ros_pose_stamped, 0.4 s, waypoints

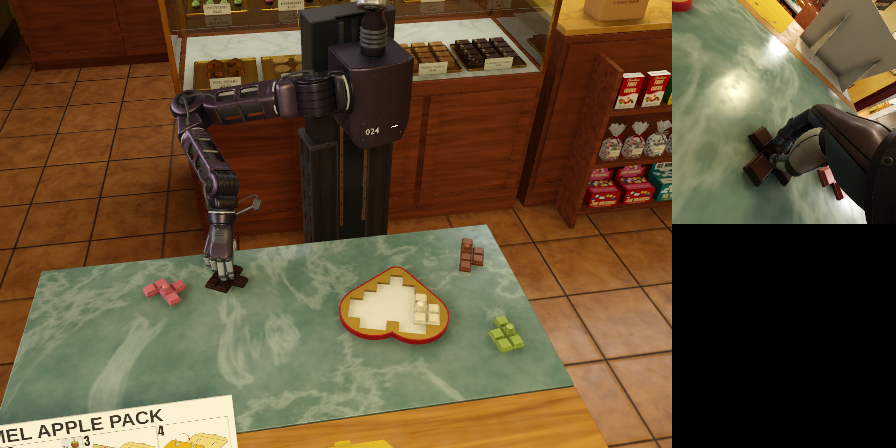R 292 -466 26, 0 0 -100, 91 -42 0, 11, tips 13 26 104, 20 49 105, 5 51 105, -9 34 53, -18 33 48. Camera 1318 -619 1007, -71 29 -64, 38 93 0
pose: {position: {x: 0.2919, y: -0.4659, z: 0.0260}, orientation: {x: 0.841, y: 0.540, z: 0.002, w: 0.001}}
gripper: {position: 0.0108}
thumb: {thumb_x: 0.0128, thumb_y: 0.0264, thumb_z: 0.1043}
index: {index_x: 0.0203, index_y: 0.0490, index_z: 0.1051}
middle: {middle_x: 0.0052, middle_y: 0.0506, middle_z: 0.1049}
ring: {ring_x: -0.0086, ring_y: 0.0336, ring_z: 0.0533}
little: {little_x: -0.0176, little_y: 0.0328, little_z: 0.0483}

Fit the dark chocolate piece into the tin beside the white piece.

pose: {position: {x: 0.2935, y: -0.4638, z: 0.0475}, orientation: {x: 0.841, y: 0.540, z: 0.001, w: 0.000}}
gripper: {position: 0.0000}
thumb: {thumb_x: 0.0137, thumb_y: 0.0338, thumb_z: 0.1023}
index: {index_x: 0.0195, index_y: 0.0455, index_z: 0.1039}
middle: {middle_x: 0.0050, middle_y: 0.0467, middle_z: 0.1032}
ring: {ring_x: -0.0085, ring_y: 0.0336, ring_z: 0.0506}
little: {little_x: -0.0174, little_y: 0.0328, little_z: 0.0456}
